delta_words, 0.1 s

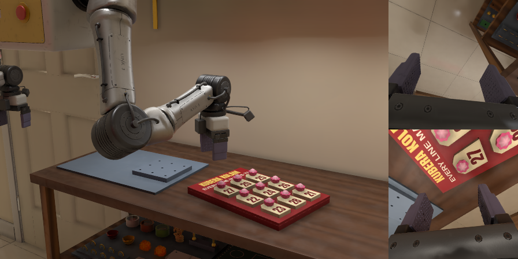R 49 367 1153, 1 100 1, 36 1 -93, 71. L -659 381 1558, 0 100 0, 94 0 -33, 94. Camera 499, 0 26 97, 100 1 0

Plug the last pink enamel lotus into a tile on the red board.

R left 26 up 29 away 18 tipaway 0 open 22 L right 0
